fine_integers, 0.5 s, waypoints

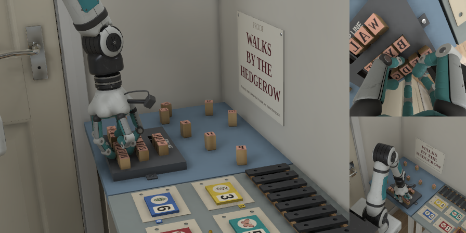R 415 75 40, 1 -7 -100, -99 16 -2, 24, tips 0 -25 147, 26 -9 108, 11 14 146, -9 14 147, -26 -8 108. Camera 107 -1126 559, 33 88 -34, 93 -37 -6
41528,7502,3989,20120,-23607,968,2426,0,-2527,14743,2596,-879,10781,1074,1435,14632,-949,1434,14669,-2573,-841,10828

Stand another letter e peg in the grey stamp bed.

41522,7533,5106,20128,-23471,910,2716,0,-2790,14736,2606,-887,10796,1072,1531,14630,-1064,1479,14675,-2621,-836,10876
